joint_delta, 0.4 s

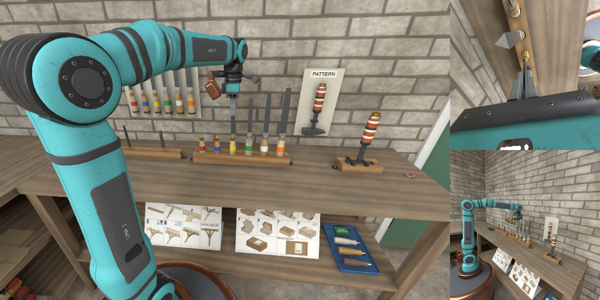R joints 47 -3 97 0 86 -113, 445 -413 237, 0 0 -100, -92 40 0, 4. Camera -296 -140 507, 83 -26 -49, -31 -95 -1

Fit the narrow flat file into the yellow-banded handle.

R500500503500497500530
